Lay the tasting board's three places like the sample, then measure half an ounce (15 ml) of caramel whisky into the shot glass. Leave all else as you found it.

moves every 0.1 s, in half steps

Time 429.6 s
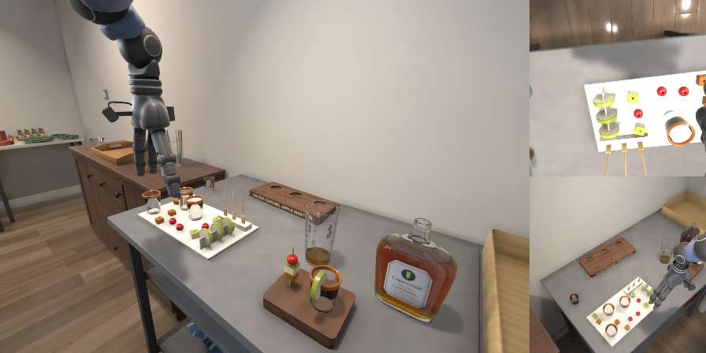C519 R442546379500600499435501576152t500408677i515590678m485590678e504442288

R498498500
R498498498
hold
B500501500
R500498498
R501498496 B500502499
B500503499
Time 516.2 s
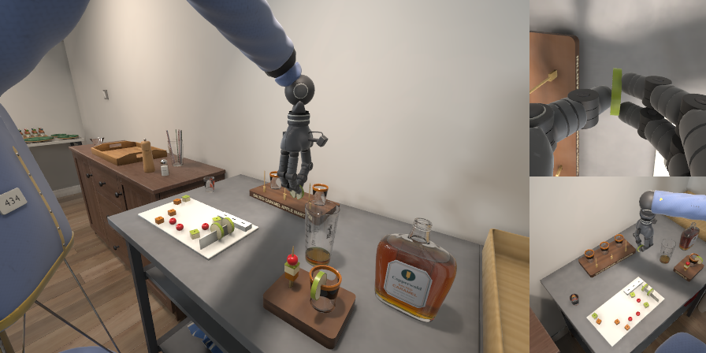C519 R528564418502600504431504427004t500485677i515511678m485511678e468454321

R586498560498502500500e512526615
R583498566496502499500
R578496571496502499500
R569500578496502499500
R560500582498502500500
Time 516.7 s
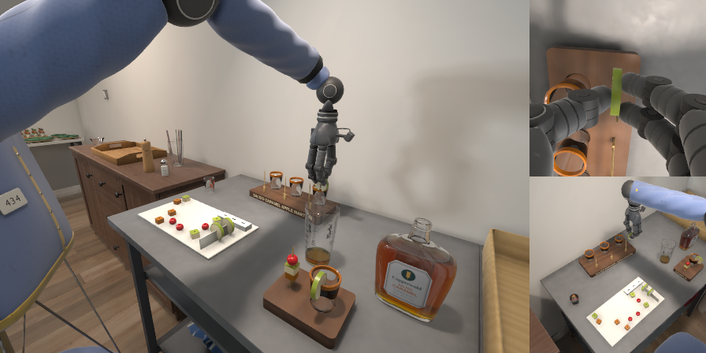C519 R550564435500600501430500429004t500485677i515511678m485511678e469463355

R543500576498502500500
R527498559
R513496534
hold
hold
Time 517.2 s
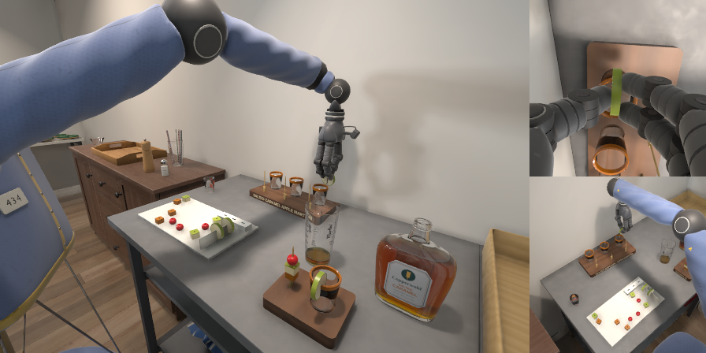C519 R557564447499600500429500429004t500485677i515511678m485511678e467472375

R496498501
hold
hold
hold
R496496501
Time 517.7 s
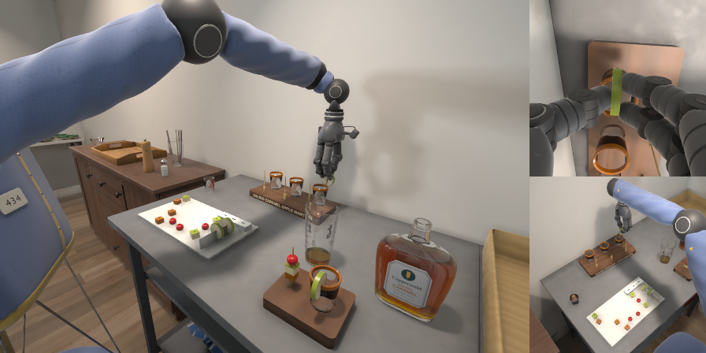C519 R557564448500600500429500429004t500485677i515511678m485511678e467472375

hold
R496498501
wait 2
R498508500t500506498
R498520498498498500500
R496528497
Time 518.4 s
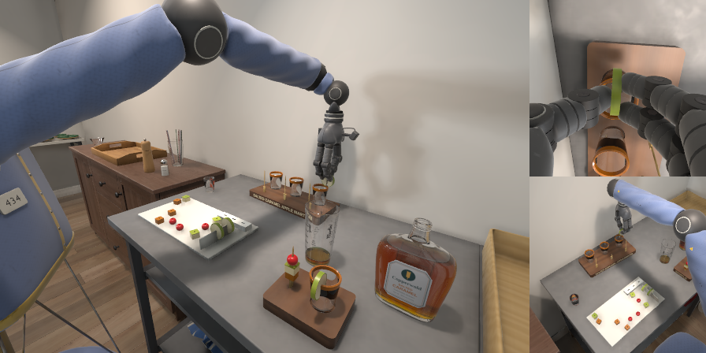C519 R557567447500600500430500429004t500484677i515511678m485511678e467472375

R496530499
R496528499
R498524500t500505498i500496498m500496498
R498514502t500502499i500499499m500499499
Rt500499500i500501500m500501500
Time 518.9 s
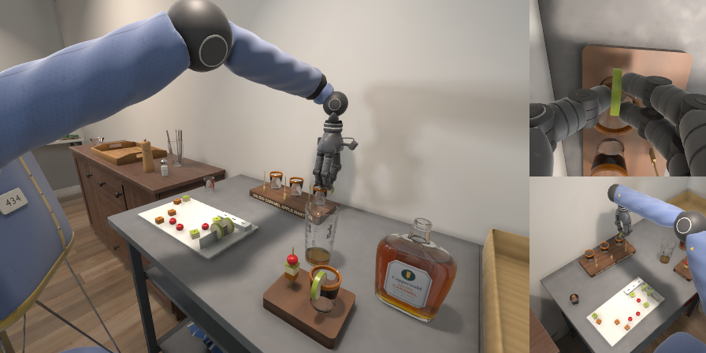C519 R557574447500600499430499429005t500484677i515511678m485511678e470475374

Rt500497500i500502500m500502500
Rt500496500i500503500m500503500
Rt500496500i500504500m500504500
Rt500497500
Rt500498500
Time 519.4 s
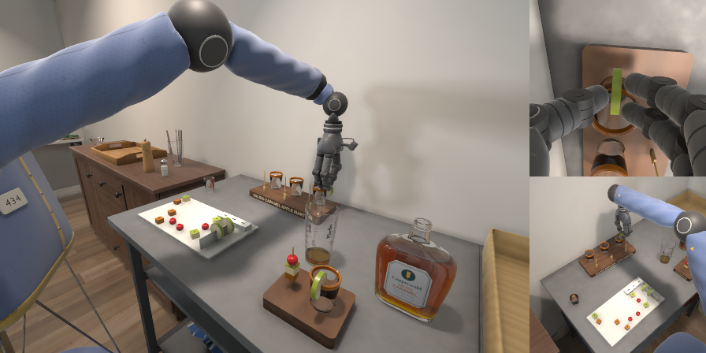C519 R557574447500600499430499429014t500480677i515516678m485515678e470475374

Rt500501500i500502500m500503500
Rt500502500m500502500
hold
hold
hold
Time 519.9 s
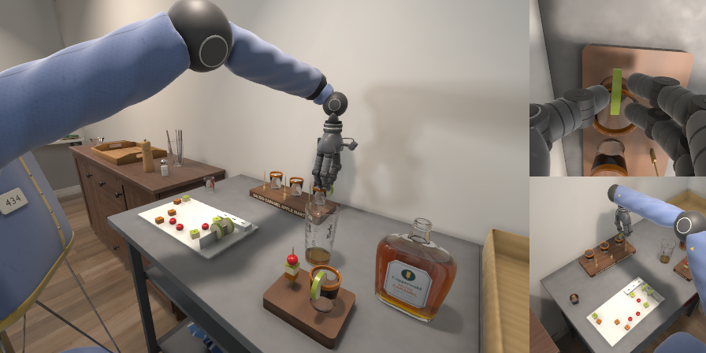C519 R557574447500600499430499429014t500481677i515518678m485517679e470475374

hold
R496496497
hold
hold
hold
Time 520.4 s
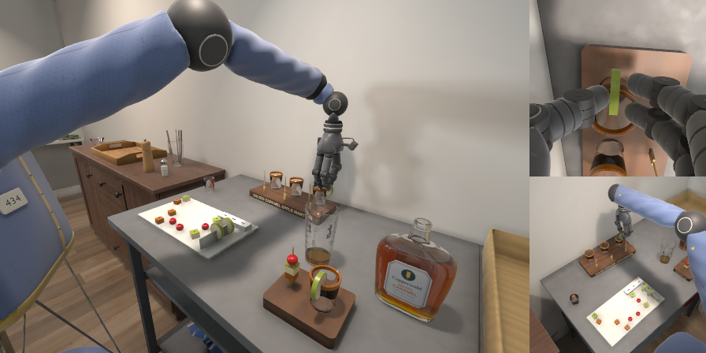C519 R557574447500600499430499429014t500481677i515518678m485518678e470475373

R498472502
R492448499t500499500i500501500
R472436487
R450448470502500498500
R428464456502498498500
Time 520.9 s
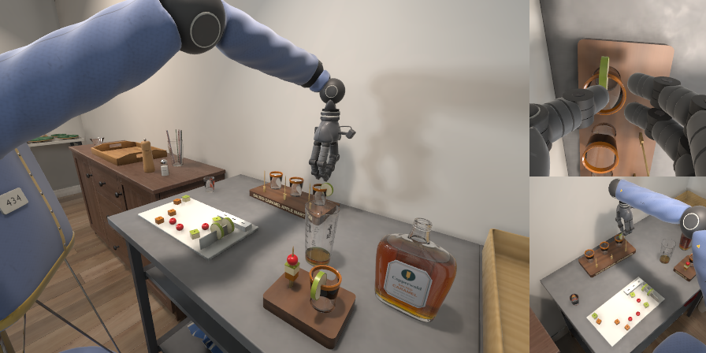C519 R552563444501600500430500429016t500480677i515518678m485518679e467466366

R411480447502496498500
R403494448504496499500
R403500448e502468383
R403506446502498500500
R401510446502496498500
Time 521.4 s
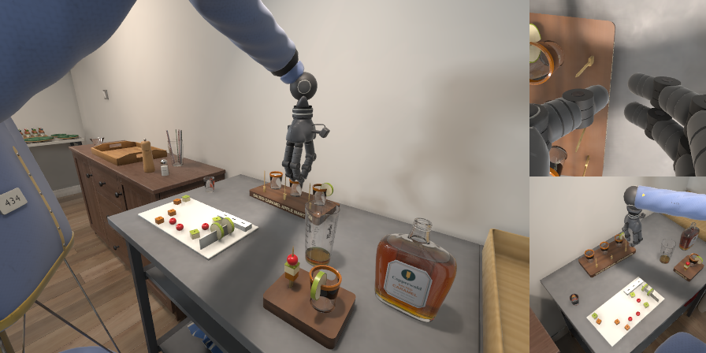C519 R529562430504600503432505427016t500480677i515518678m485518679e467454334

R403514446504496499500
R406518444
R405520446502498500500e497502415
R403520448502498500500e493500418
R403520446502496498500e492504420
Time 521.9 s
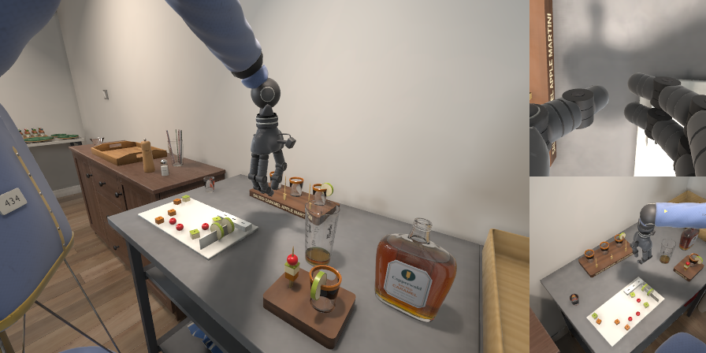C519 R504567416506600506434509425016t500480677i515518678m485518679e465452309

R405518446502496498500e494506422
R405520446502498500500e494508426
R405520446502498500500e491508430
R405520446502496500500e488510433
R411518449502496500500e489508440
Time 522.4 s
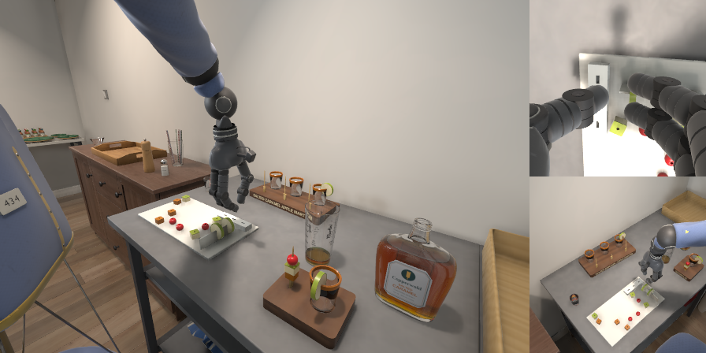C519 R479572402509599510437513424016t500480677i515518678m485518679e462453290

R429514460502498500500e493508454
R451510474e495508469
R474504488
R490500498
hold
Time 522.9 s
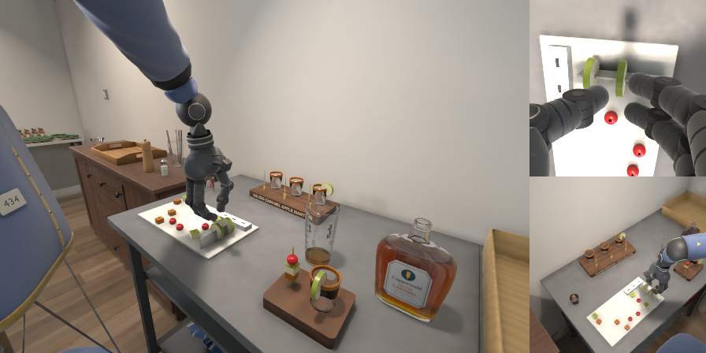C519 R468575396509599511437514423016t500480677i515519678m485518679e460453283

hold
R497520504500502500500
R497540506500506500500
R497548504
R498540502
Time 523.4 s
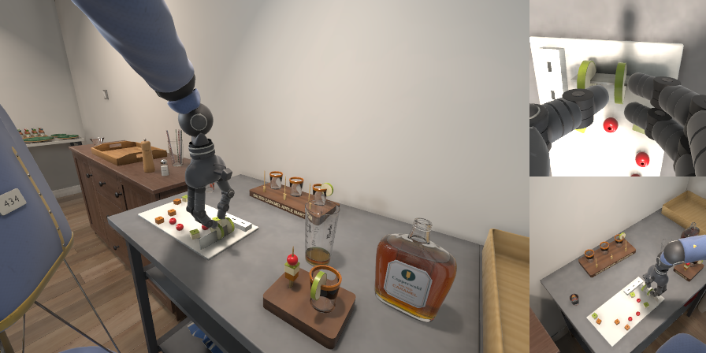C519 R468582396509599510435513425016t500480677i515519678m485518679e464457286

R498528502e514516504
R498520502e510510504
R498510502
hold
hold
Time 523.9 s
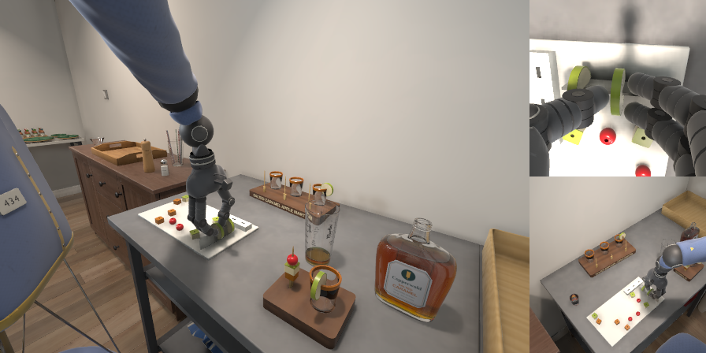C519 R468587396509599510435514425016t500480676i515519678m485518679e466459287

Rt500504500i500495499m500495499
Ri500494499m500494499
Rt500505500i500494500m500494500
Rt500505500i500495500m500495500
Rt500505500i500496500m500495500
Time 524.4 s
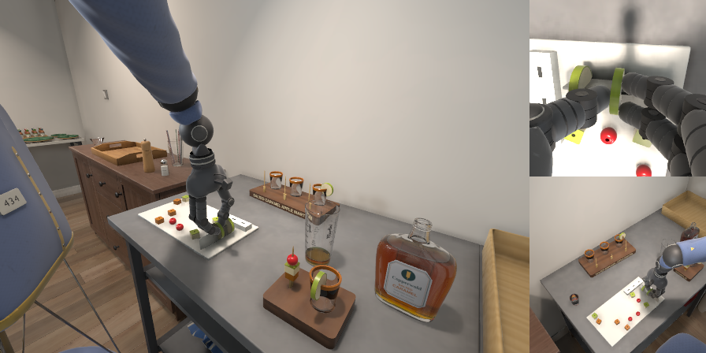C519 R469587396509599511435514425007t500483677i515512678m485511678e466459287

R496502499t500501500i500498500m500498500
Rt500504498i500498499m500498499
Rt500507497i500496498m500496498
hold
Rt500507497
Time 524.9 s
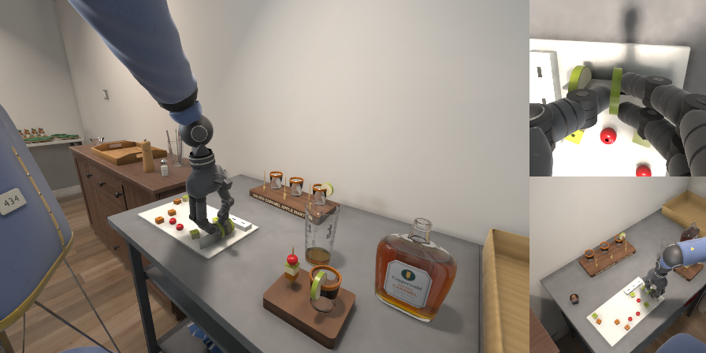C519 R469587396509599511435514425005t500483677i515511678m485510678e466459287

hold
hold
R496480499m500496498
R498460502
R499446504
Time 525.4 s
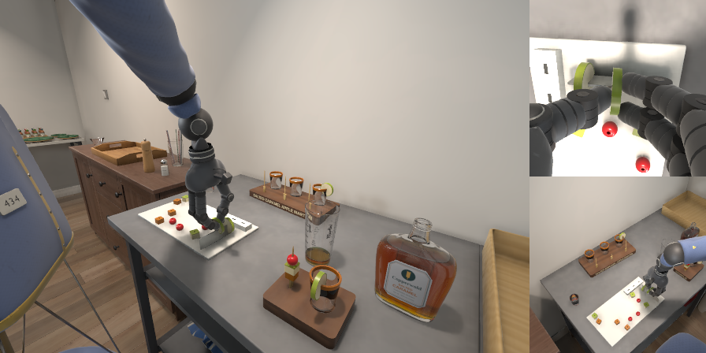C519 R468582396509599511435514425004t500484676i515511678m485510678e464457286

R505448507e481478491
R523454518
R544464531498502502500
R565476547
R578484557495502503500e517498561
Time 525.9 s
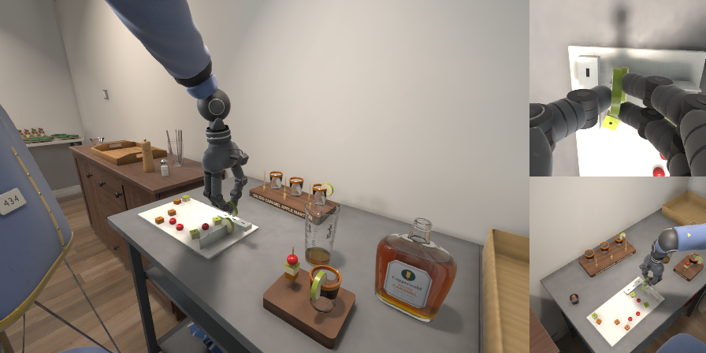C519 R480573404508599509434512425004t500484676i515511678m485510678e463453290

R582488560e517500570
R584488560498502502500e517502572
R582488560498504500500
R581488563498504500500
R578488569498502500500
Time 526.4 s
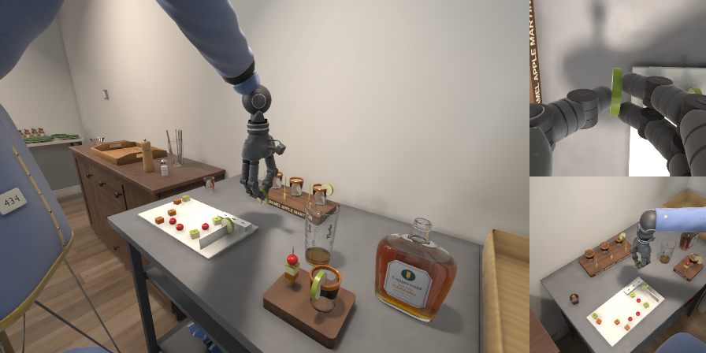C519 R502570419505600506432508427004t500484676i515511678m485510678e467454310

R574488572498502502500e511508595
R569488576496502501500
R566486579496502499500
R562490581498502500500
R560490584498502500500
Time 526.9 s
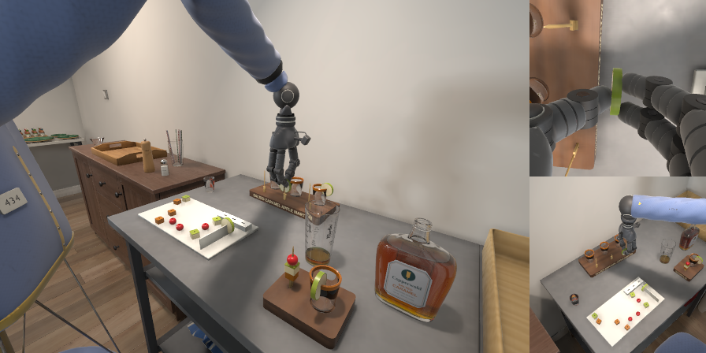C519 R520568440502600503431503428004t500484676i515511678m485510678e468456337

R557488586498502500500
R555488588498502500500
R555488588498502500500
R552490583496504499500t500505499i500495498m500495498
R540490569
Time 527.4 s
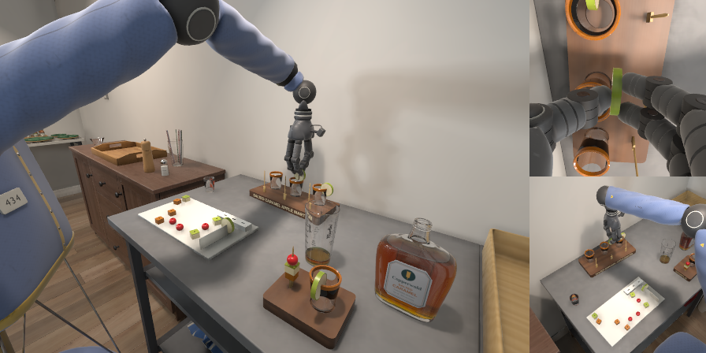C519 R535565462499600500429500429004t500484676i515511678m485510678e465464370

R528494551498502500500
R514494525
R503496509500500498500
hold
hold
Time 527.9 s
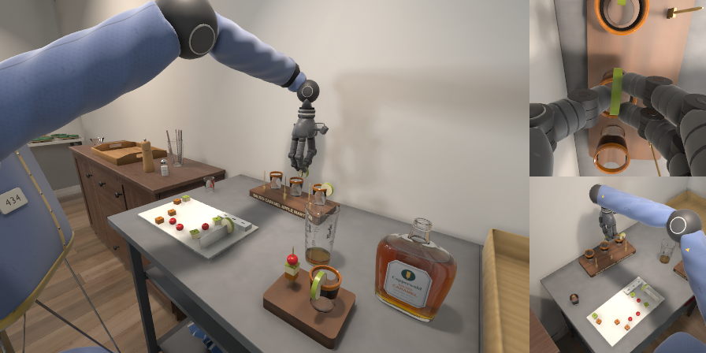C519 R538564466500600500429500429004t500484677i515511678m485510678e462469382

R496510499500496498500
R496522499500494498500
R496528497
R496528499
R496528501
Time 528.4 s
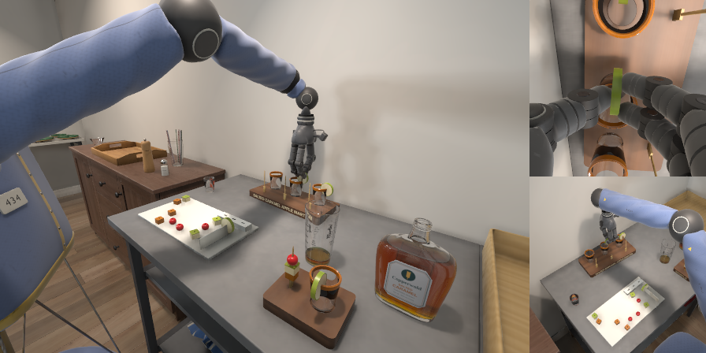C519 R538571466500600500431500428004t500484677i515511678m485510678e464470379

R496526501t500504499i500496499m500496499
R498514500t500501500i500499500m500499500
R498504500t500499500i500501500m500501500
Rt500498500i500502500m500502500
Rt500497500i500503500m500504500
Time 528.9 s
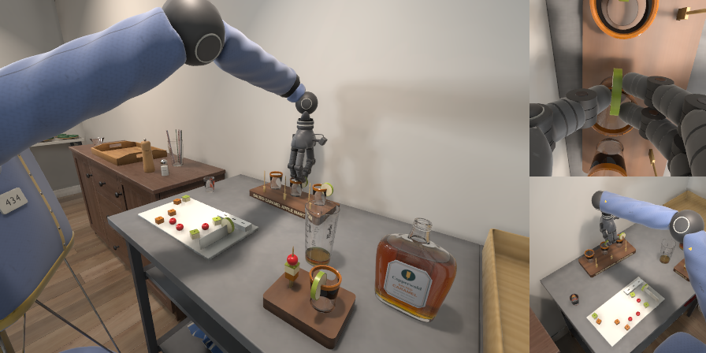C519 R538574466500600500431500428008t500483677i515513678m485512678e466472378

Rt500497500i500503500
Rt500497500
Rt500497500
hold
Rt500501500
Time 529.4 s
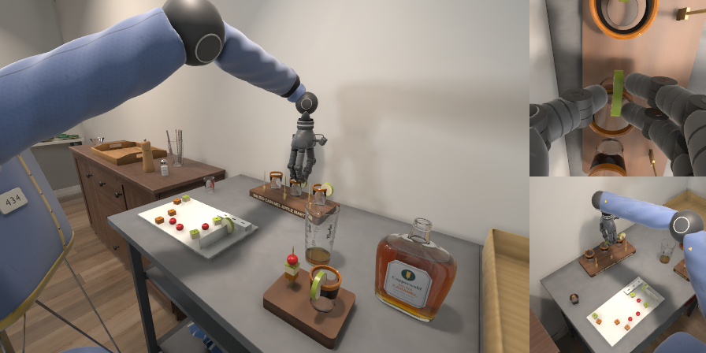C519 R538574466500600500431500428014t500479677i515516678m485514678e466472378

Rm500501500
hold
hold
R496472499t500501500m500501500
R492448497t500500499i500501500m500502500
R477440482502498498500i500502500m500503500
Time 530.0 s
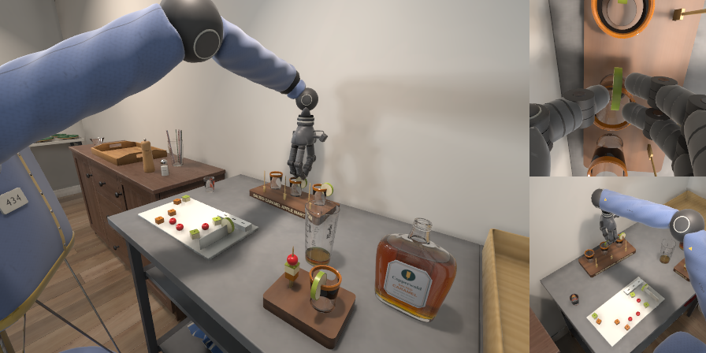C519 R538569466500600500431500428013t500481677i515516678m485516678e464469378

R459454463e498452439
R443474440502498498500
R428490432502498498500t500500501
R422502427504498499500
R422508427504498499500
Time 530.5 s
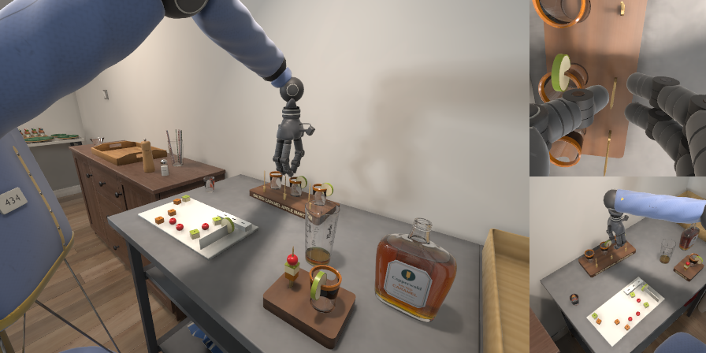C519 R523564451503600503432504426015t500480677i515518678m485518678e466457352

R422510427502498498500
R422512429502496498500e506490400
R422516429502496498500e504494401
R422516427502496498500e503498403
R423516425502498500500e503502407
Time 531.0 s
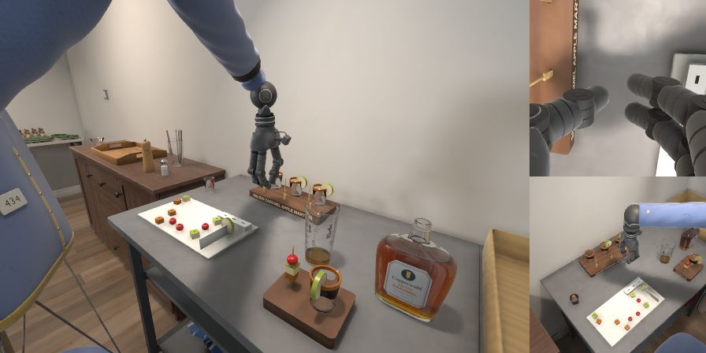C519 R503568432507600506435509425015t500480677i515518678m485518678e467453323

R422516427502498500500e500504409
R424516427502498500500e498506413
R424518427502496498500e497506417
R424518429502496498500e495508418
R427516434502498500500e492508424
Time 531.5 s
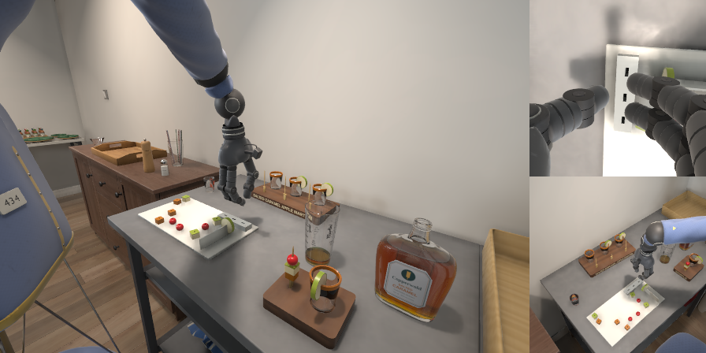C519 R484573412509599510437513423015t500480677i515518678m485518678e465454300

R442512446502498500500
R459508463
R478504482
hold
hold
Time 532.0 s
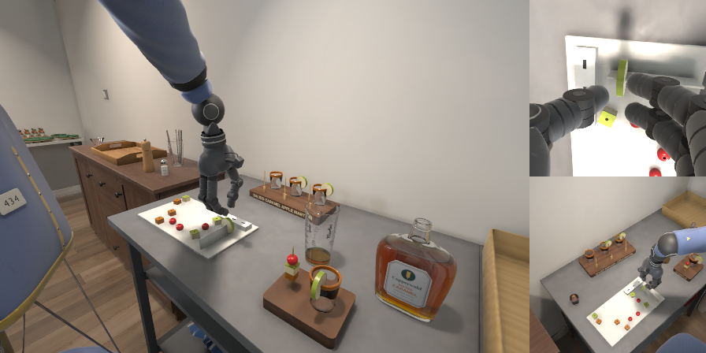C519 R475575404509599511438514423015t500480677i515518678m485518678e464455291

hold
R496496499
R498508500500502500500
R500530502500506500500
R499544504500506500500
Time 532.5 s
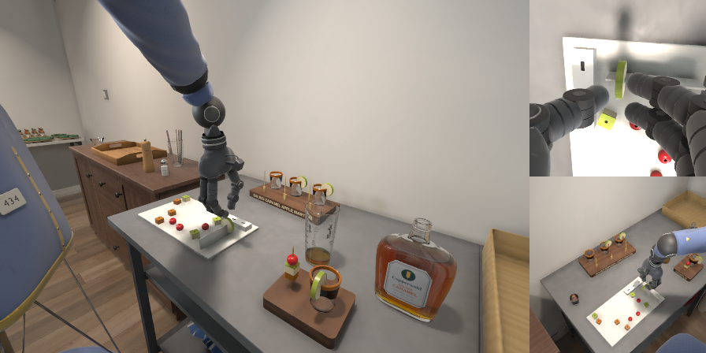C519 R475578404509599511436514424015t500480677i515518678m485518678e465456291

R499542504e519520509
R498530502
R496524499
R496516499
R498506500
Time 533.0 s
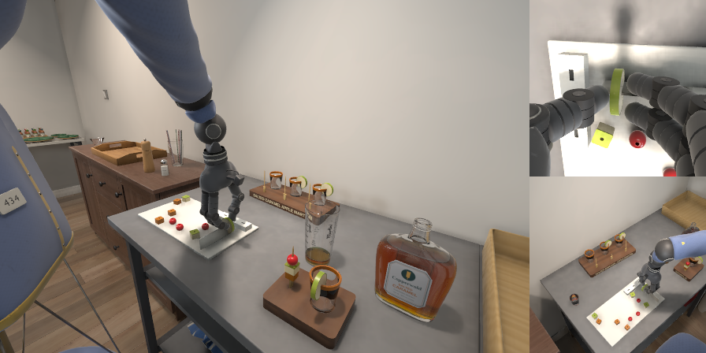C519 R475587404509599510435514425015t500480677i515518678m485518678e469460294

hold
Rt500505500i500495500m500496500
Rt500506500i500494500m500495500
Rt500506500i500494500m500495500
Rt500501499i500494499m500495500
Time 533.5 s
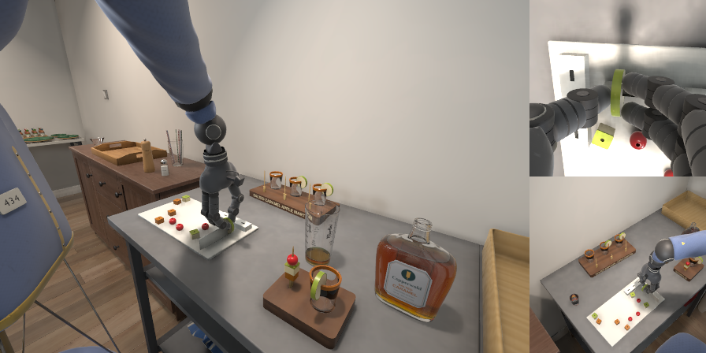C519 R475587404509599511435514425008t500484678i515513679m485514678e469460294

Ri500494500m500495500
Rt500504498i500498499m500499499
Rt500508498i500498499m500498499
Rt500511497i500497498m500497498
Rt500509497
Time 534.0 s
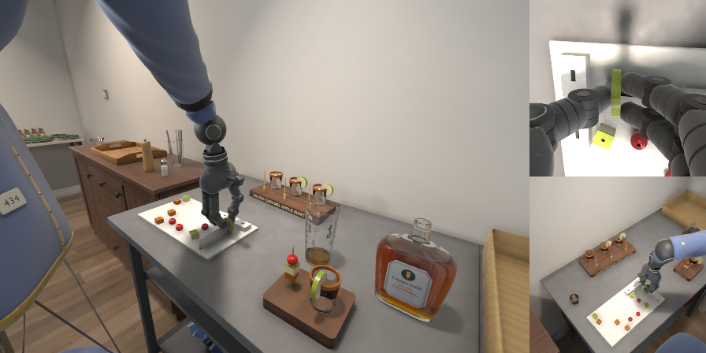C519 R475587404509599511435514425005t500485677i515511679m485512678e469460294

Ri500495498
Rm500495498
hold
hold
R498476502
R498456502
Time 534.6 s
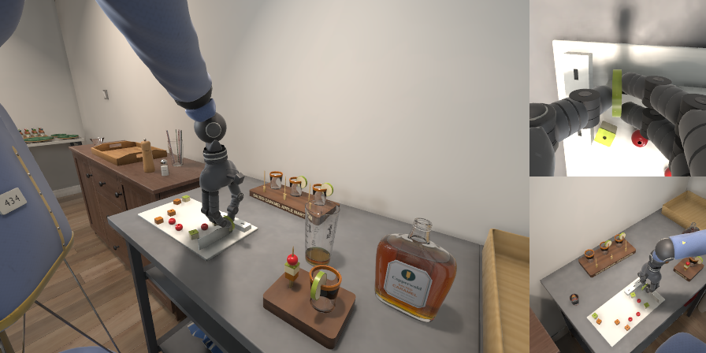C519 R475584404509599511435514425004t500486677i515511679m485513678e468460293

R499444504
R502446512e482476499
R515454535e488478526
R529464559498502502500e499484555
R540478579495502503500
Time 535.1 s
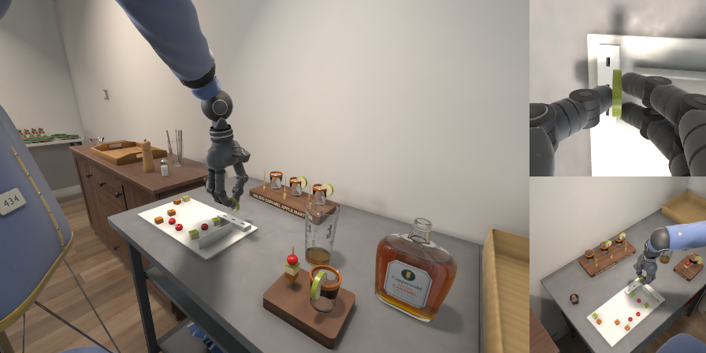C519 R479573412508599510435513425004t500486677i515511679m485513678e465453298

R546484592495502503500
R548488595498502502500
R550486595498504502500e508502601
R550486595498504502500
R549486597498502502500
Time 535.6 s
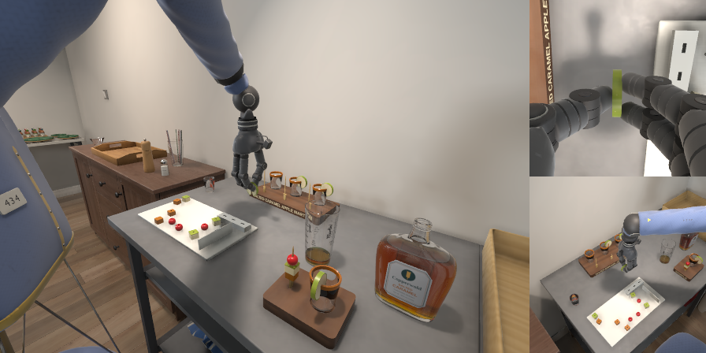C519 R493570437505600506432507427004t500486677i515511679m485513678e467453324

R549486597498502502500
R547488597498502502500
R547486597498502500500
R548488595498502500500e483518619
R550488595498502502500e476520626
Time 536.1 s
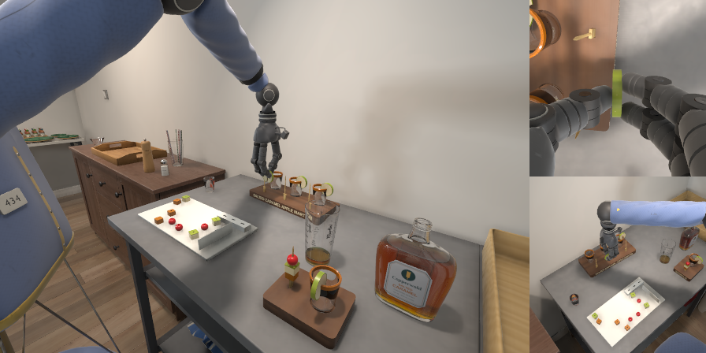C519 R507567462501600503431503428004t500486677i515511679m485513678e465457354

R549488597498502502500e473530629
R548488595498504500500
R545490586496504499500
R536490568
R523492548t500506498i500494497
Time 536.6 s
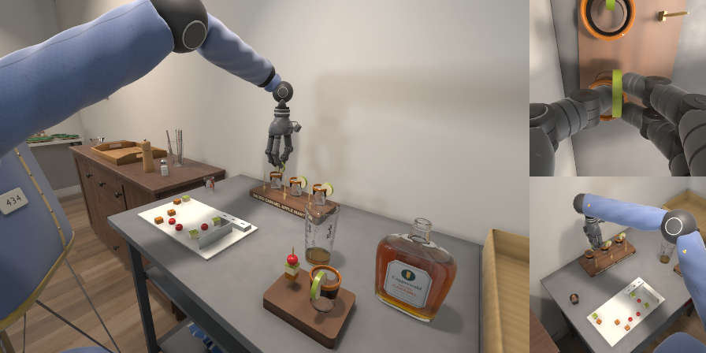C519 R518565483499600500429499429004t500486677i515511679m485513678e456465387

R511496522500500498500
hold
hold
hold
R498502500500504500500
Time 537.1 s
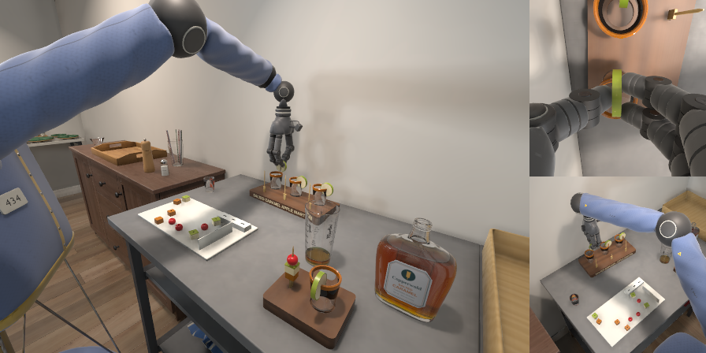C519 R519565485500600500429500429004t500485677i515511678m485513678e455467391

R498508502500506500500
R498516502500506500500
R498518500500506500500
R498520500
R496522499
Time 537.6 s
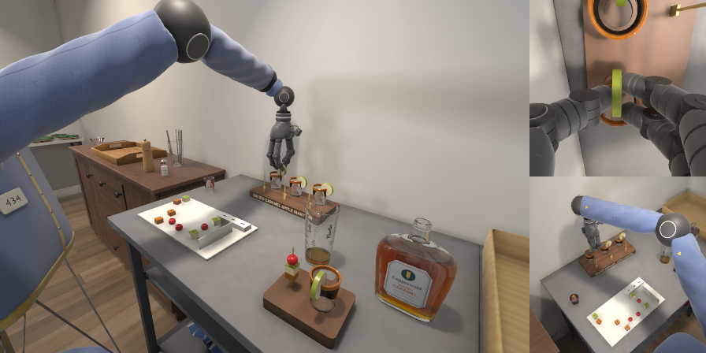C519 R520570485500600500426500433004t500485677i515511678m485513678e457470391

R496524499
R498522500t500504498i500496498m500496498
R498512500t500502499i500499499m500499499
R498502500t500499500i500501500m500501500
Rt500498500i500502500m500502500
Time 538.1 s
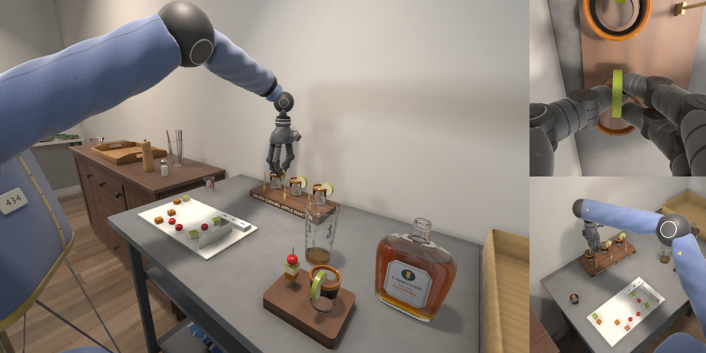C519 R519574485500600500426500433006t500484677i515513678m485514678e459472390

Rt500496500i500503500m500503500
Rt500496500i500504500m500504500
Ri500504500
Rt500499500
hold
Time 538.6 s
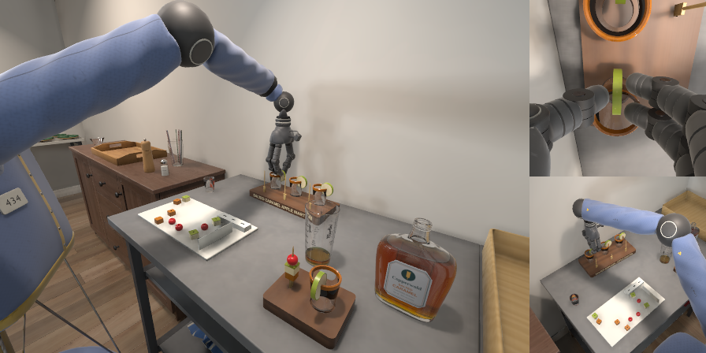C519 R519574485500600500426500433015t500480677i515517678m485518678e459472390

hold
hold
Rt500501500
hold
hold
hold
